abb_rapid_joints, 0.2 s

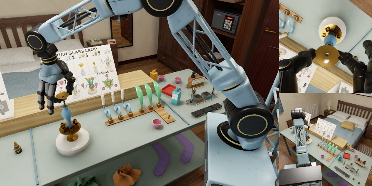R joints -6 36 -3 80 -6 66 -67, 812 9 1150, -2 -13 -99, 29 95 -13, 38, tips 0 -33 175, 30 95 176, 0 28 178, -30 95 176. Torso joints 567. Base. Camera 283 652 1651, 22 -81 -54, -96 -27 1
MoveAbsJ [-5.5,35.7,-3.2,80.2,-6.3,65.9,-67.5], vmax, fine, tool0;
g_MoveTo 37.9;
Set_thumb [0.0,-32.9,175.4];
Set_index [30.3,95.0,176.2];
Set_middle [0.0,28.4,177.5];
Set_ring [-30.3,95.4,176.3];
Set_torso [567.2];
Set_base [0.0,0.0,0.0];

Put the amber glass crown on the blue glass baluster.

MoveAbsJ [-4.8,35.6,-2.8,80.9,-5.5,64.9,-68.1], vmax, fine, tool0;
g_MoveTo 23.5;
Set_thumb [0.0,-27.5,174.2];
Set_index [30.3,94.9,176.3];
Set_middle [0.0,17.7,174.9];
Set_ring [-30.3,95.0,176.4];
Set_base [0.3,0.0,0.0];
